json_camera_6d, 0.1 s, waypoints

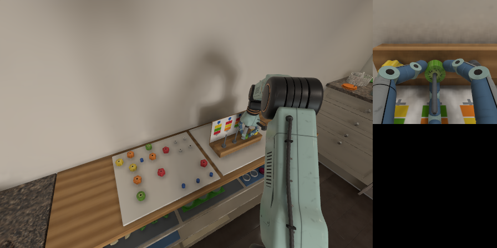R 322 59 850, 0 78 63, -100 -4 4, 29, tips 0 -22 147, 20 11 146, -20 11 146. Base. Head -27 39. Camera 662, 0 -77 -63
{"arm": {"position": [0.322, 0.059, 0.850], "rotation": [-0.059, 0.628, -0.776, -0.998, -0.040, 0.044], "gripper": 0.029, "thumb": [0.000, -0.022, 0.147], "index": [0.020, 0.011, 0.146], "middle": [-0.020, 0.011, 0.146]}, "base": [0.000, 0.000, 0.000], "head": [-0.472, 0.688]}

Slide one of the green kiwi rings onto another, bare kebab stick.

{"arm": {"position": [0.322, 0.059, 0.851], "rotation": [-0.063, 0.630, -0.774, -0.998, -0.045, 0.045], "gripper": 0.014, "thumb": [0.000, -0.019, 0.145], "index": [0.016, 0.009, 0.145], "middle": [-0.016, 0.009, 0.144]}, "base": [0.000, 0.000, 0.000], "head": [-0.471, 0.688]}
